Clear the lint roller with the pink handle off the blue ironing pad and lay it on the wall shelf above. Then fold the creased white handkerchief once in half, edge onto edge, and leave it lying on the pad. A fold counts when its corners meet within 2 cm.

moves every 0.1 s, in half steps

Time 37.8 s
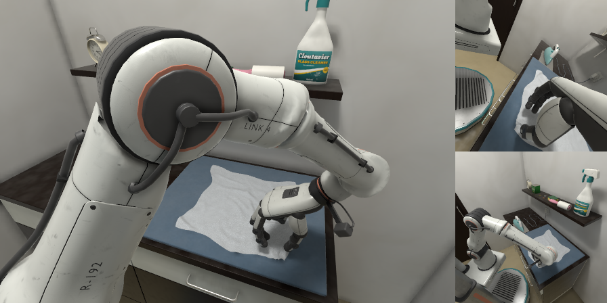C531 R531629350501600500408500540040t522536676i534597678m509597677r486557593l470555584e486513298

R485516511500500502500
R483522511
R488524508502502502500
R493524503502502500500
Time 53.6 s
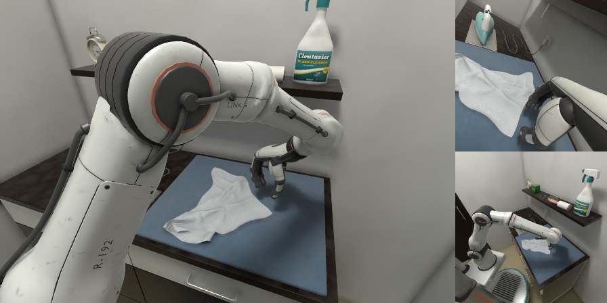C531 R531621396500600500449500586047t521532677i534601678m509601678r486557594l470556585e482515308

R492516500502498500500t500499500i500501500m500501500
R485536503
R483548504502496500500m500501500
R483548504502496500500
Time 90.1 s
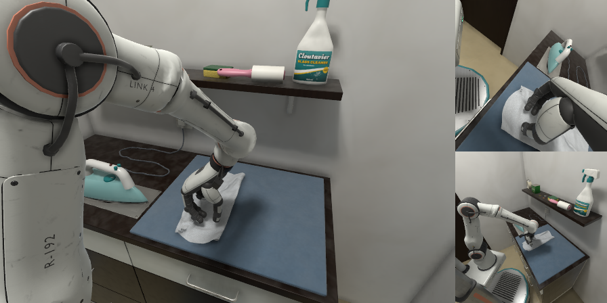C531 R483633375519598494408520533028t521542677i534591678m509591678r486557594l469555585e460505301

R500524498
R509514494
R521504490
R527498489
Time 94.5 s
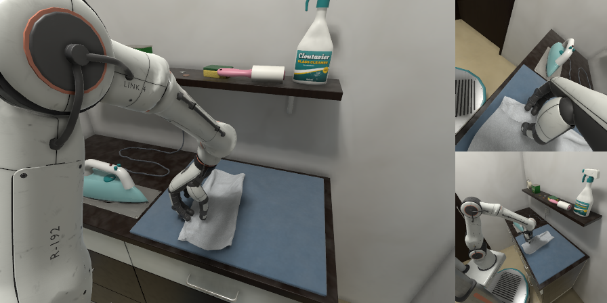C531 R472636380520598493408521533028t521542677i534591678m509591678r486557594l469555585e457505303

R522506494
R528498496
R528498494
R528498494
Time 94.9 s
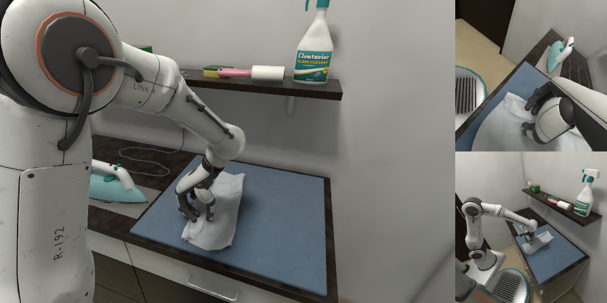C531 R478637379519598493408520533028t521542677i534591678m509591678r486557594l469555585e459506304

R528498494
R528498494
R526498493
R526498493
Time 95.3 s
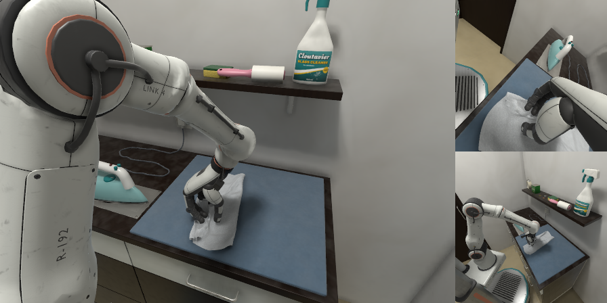C531 R484636378519598493408520533028t521542677i534591678m509591678r486557594l469555585e461506305

R526500493
R526500495
R523498497
R513498497
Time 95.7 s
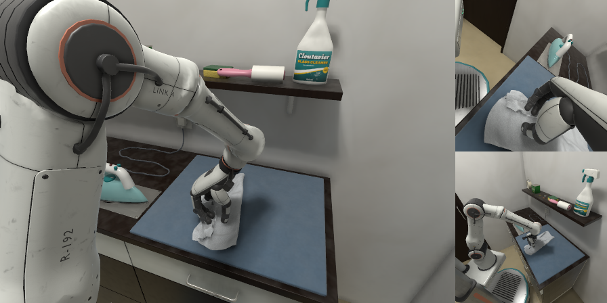C531 R490636377519598493408520533028t521542677i534591678m509591678r486557594l469555585e464507305

hold
hold
hold
R499480496500498500500t500495500i500506500m500506500
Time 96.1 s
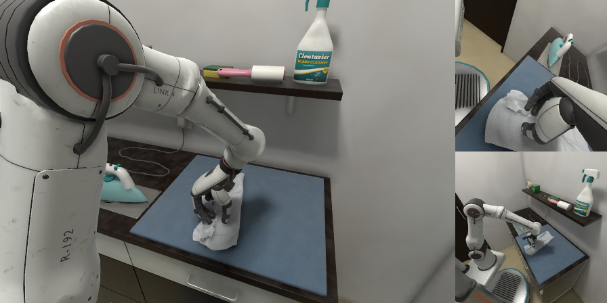C531 R490636377519598493408521533028t521541677i534591678m509591678r486557594l469555585e464507305

R496466491500494502500t500489500i500511500m500511500
R492472482502486509500t500489500i500511500m500511500
R485488474503478515500
R482498468504474517500i500502500
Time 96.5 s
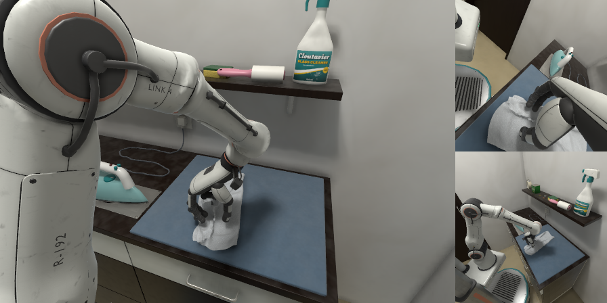C531 R488631374514599497404514523051t521531677i534603678m509603678r486557594l469555585e463506303

R483502466504472517500
R484504468503476517500
R487504475501480515500
R491508484500486508500
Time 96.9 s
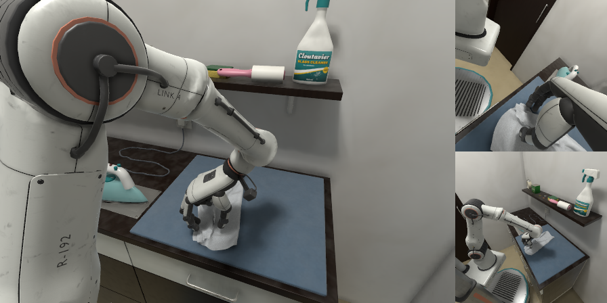C531 R484632367502600503400501504052t521530677i534603678m509603678r486557594l469555585e465507303

R494512491499492504500
R495516495
R498518498
R498520500
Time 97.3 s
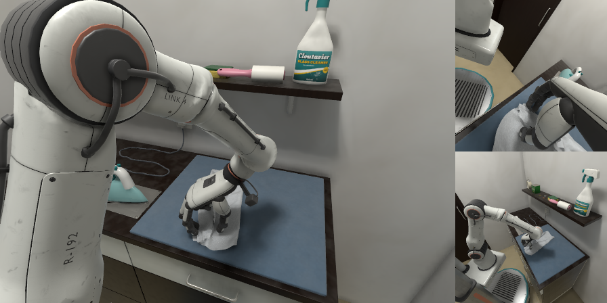C531 R483636366500600502400500502052t521530677i534603678m509603678r486557594l469555585e467508305

R498518500
R500510498
R500502498
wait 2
R498500500
hold
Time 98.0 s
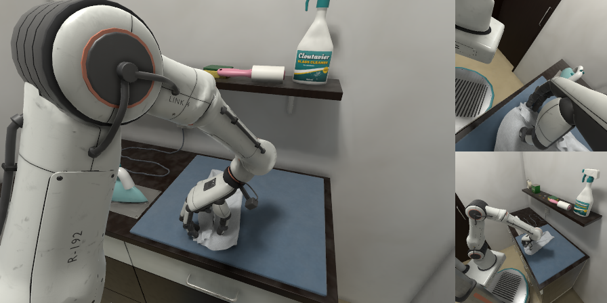C531 R483638366500600502400500502052t521530677i534603678m509603678r486557594l469555585e468509306

R498502500
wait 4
R500502498
hold
Ri499501501
hold
Rt500497500i500505500m500503500
R504502501
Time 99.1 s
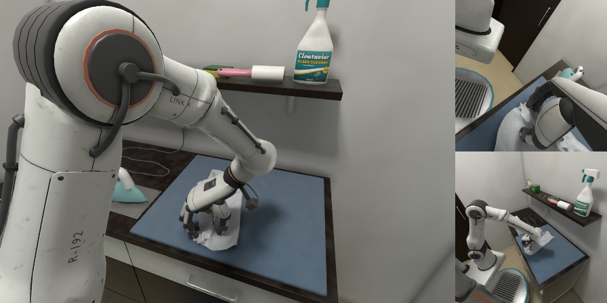C531 R483638366500600502400500502052t521529677i533603678m509604678r486557594l469555585e468509306

R506502499t500495500i500508500m500504500
R506502499500502500500i500507500m500503500
R506502499t500495500i500508500m500504500
R507500497502502498500t501495500i500508500m500504500
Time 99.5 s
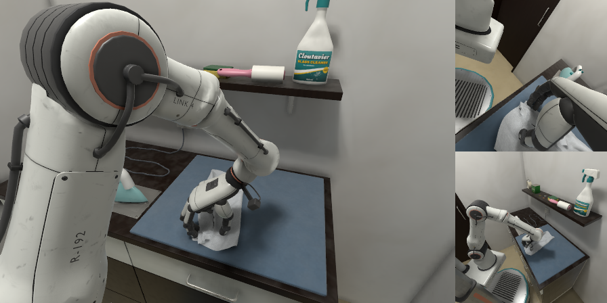C531 R484638366499600501400499503063t521525677i533610678m509609678r486557594l469555585e469509307

R507502497t501494500i500507500m500504500
R507502497t501494500i500508500m500505500
R506502499500502500500t500495500i501507500m500505500
R504502499t500495500i501508500m500506500
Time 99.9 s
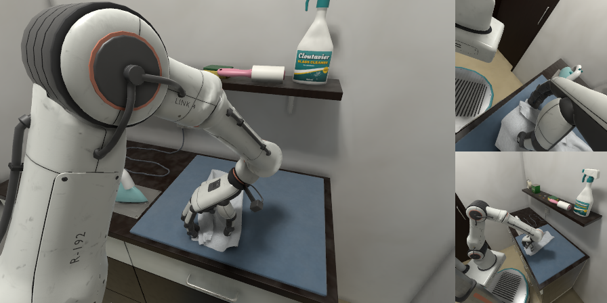C531 R486638366499600502400499504076t522519677i533618678m509615678r486557594l469555585e469509306

R504500499t500494500i501507500m500506500
R507502497t500492500i501507500m500507500
R507502497500502498500t500493500i500505500m500506500
R507500497t500494500i500505500m500507500
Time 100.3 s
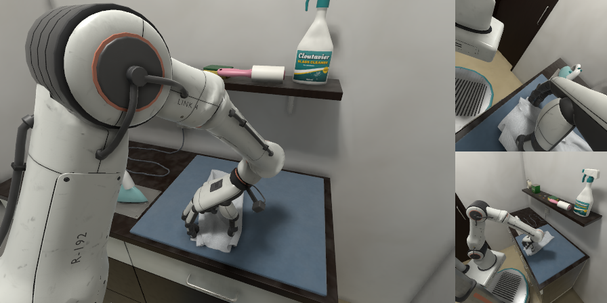C531 R487638366500600502400500505091t521511677i534625678m509622678r486557594l469555585e470509306

Rt500497500
Rt500499500i500502501m499503500
Rt500503500
Rt500510500i500495500m500496500r500500498l501501498
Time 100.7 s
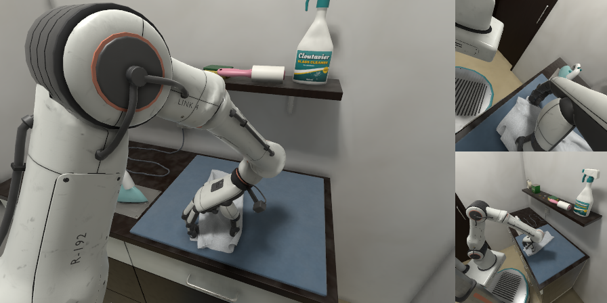C531 R488638366500600502400500506095t521510677i534628679m508627678r486557594l469555585e470509306

R500502500t501518500i499490500m500490500r500500496l501501496
Rt501526498i499485500m500486499r500500496
Rt501522497i499485499m500487498r500500497
R502502498t500510499i500491500m500494499l501500499
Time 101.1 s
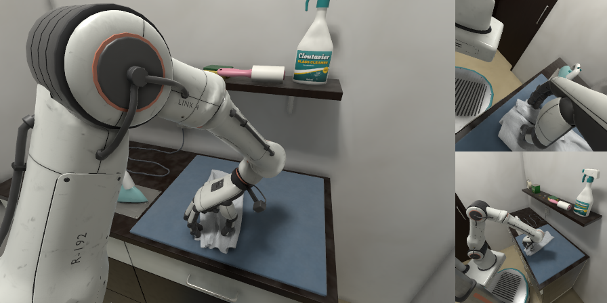C531 R488638366500600502400499506053t522537674i533613678m509611676r486557590l470556581e470509306

R505502497t500495501i501496500r500500501l501500501
R507502497500502498500t499481502i501504500m500505501r500500503l500500503
R507502497t499482501i501503500m500506501
R507502497i500502500m500503501r500500503l500500503
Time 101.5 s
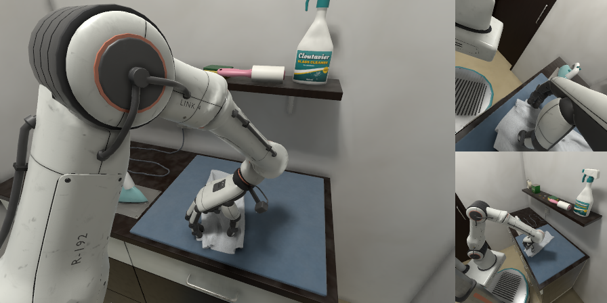C531 R489638366500600502400500507074t521520676i534616678m509616677r486557592l470556583e471509306

R505502497t500497500i500499500
R505502497t500495500i500503500m500503500
R507502497t500497500i500502500m500503500
R507502497498502498500t500494500i500506500m500505500
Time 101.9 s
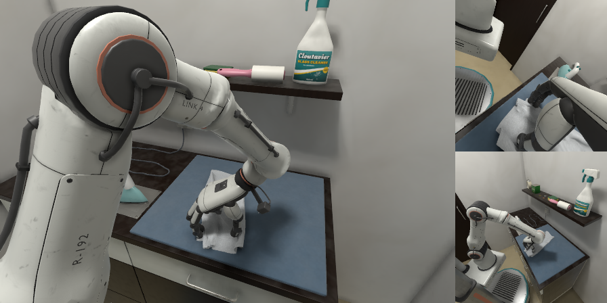C531 R491638365500600502400500507081t521516676i533619678m509618678r486557594l470556585e471510306

R505502497t500497500i501503500m500502500
R504502499t500495500i501507500m500504500
R504500499i501504500m500502500
R507500497t500495500i500508500m500505500
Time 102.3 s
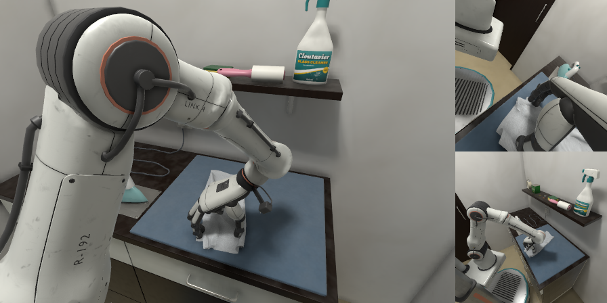C531 R492638365500600502400500508091t521511676i534625678m509622678r486557594l470556585e472510306

R507502497500502500500t500496500i500505500m500502500
R505502497t500495500i500507500m500505500
R505500497t500495500
R505500497t501493500i500504500m500508500
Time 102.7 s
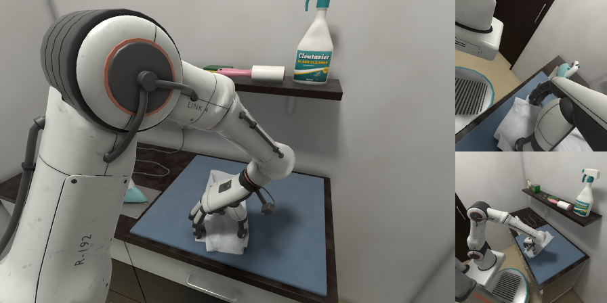C531 R493638365500600502400499509103t521505676i534632678m509627677r486557594l470556585e472510306

R504500499500502498500t501489500i500508500m500513501
R502500498t500487500i500510500m500520500
Rt500485499i499508501m500525499
Rt500489499m500521498
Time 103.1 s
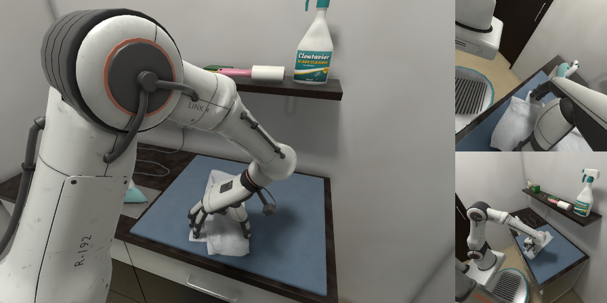C531 R494638365500600502400500510133t521491676i534643678m509648678r486557594l470556585e473510306

Rt500494499i500505499m500514498
Rm500498501
Ri500505498m500491501
R500498500m500489501
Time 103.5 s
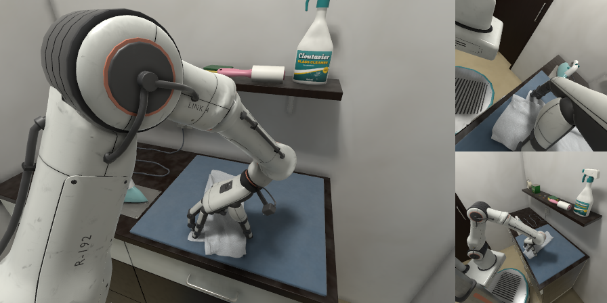C531 R494638365500600502400500510136t521485675i534645678m509654677r486557594l470556585e473510306

R500482500i500505498m500494501
R500460502t500506501i501502499m500496501
R497452526502508500500t500512501i501496499m500493500
R497462554502520500500t500515501i500491500m500488500
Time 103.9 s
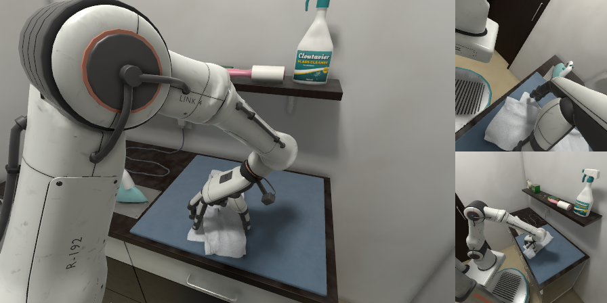C531 R494630369500600503401500514127t521494677i534641679m509644678r486557594l470556585e470509304

R499470580502530498500t500513500i500492499m500488500
R498474594504536499500t500512500i500490499m500487500
R499476602504538499500t500513500i500489500m500488500
R499480600507538497500t500514500i500488500m500488500
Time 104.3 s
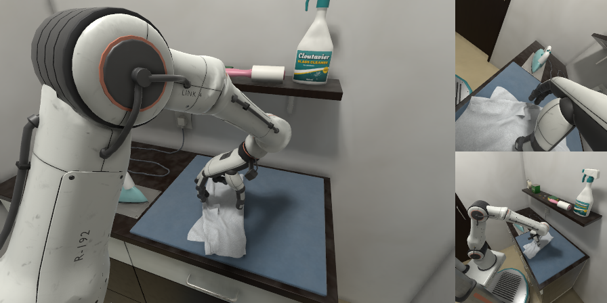C531 R494625389502600503408501539095t521511677i534627678m509627678r486557594l470556585e470510308

R499486602509538498500t500512500i500487500m500488500
R496490604509538498500t500510500i500488500m500488500
R499496602507538497500t500509500i500488500m500488500
R499500602509538498500t500498500i500499500m500499500
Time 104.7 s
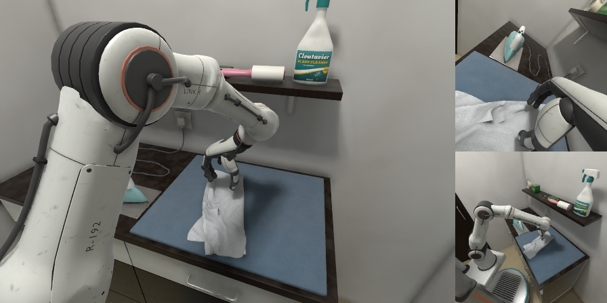C531 R494624412505600504423501564067t521524677i534612678m509612678r486557594l470556585e470513314

R499506600509536498500t501509499i500494500m500495499r500500498l500500498
R498508596509534496500t500501500i500496500m500496500r500501500l500499500
R498506577509528498500t500503500m500495500r500500501
R497502554507520497500t499500500m500500501r500500501
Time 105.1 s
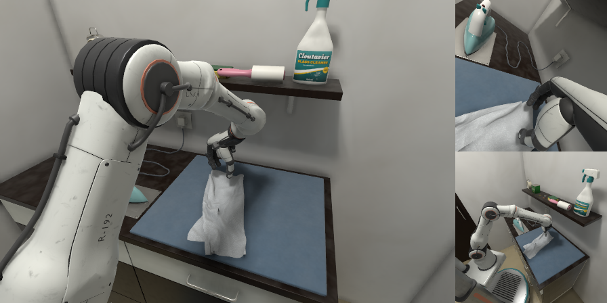C531 R493626429507600505438500578061t522526676i534608678m509609678r486557594l470555585e469517321

R500500529507512497500t501514498i499493499m500494499r500500497l500501498
Rt500501500i500499500m500499500r500500499l500501500
Rt500497500m500499500r500500501
Rt499492501r500500502
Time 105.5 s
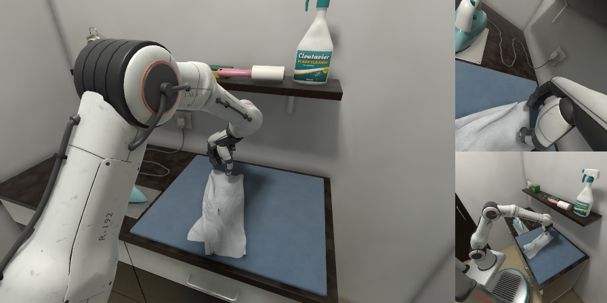C531 R493626433508599507442499582057t521528676i533606678m509607678r486557594l469556585e469517322

hold
hold
hold
R501500496
hold
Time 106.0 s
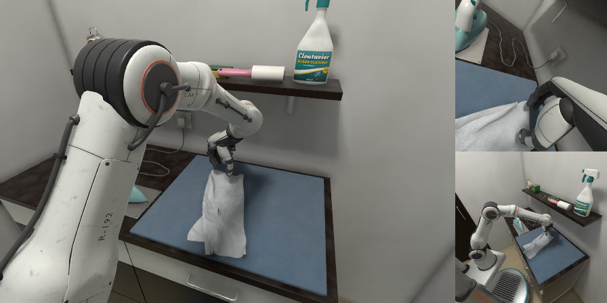C531 R493626433508599507442499582059t521526676i533607678m509607678r486557594l469556585e469517322

hold
hold
R500508500500508500500t500501500
R501520504500518500500t501508499i500497499m500497499r500500499l501500499
R503530505500522500500t500503500i500498500m500498500r499500500l501500500
